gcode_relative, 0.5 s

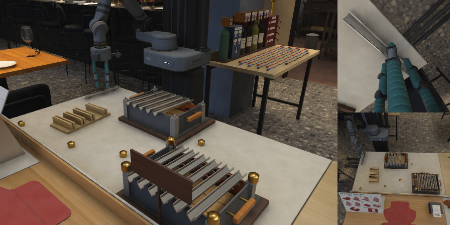R 361 -162 49, 0 0 -100, -2 -100 0, 49. Base. Camera 1200 1071 544, -67 -61 -41, -67 74 0

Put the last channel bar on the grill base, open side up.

G91 G1 X1.3 Y0.5 Z-19.7 A0.0 B0.1 C0.3 S49.3
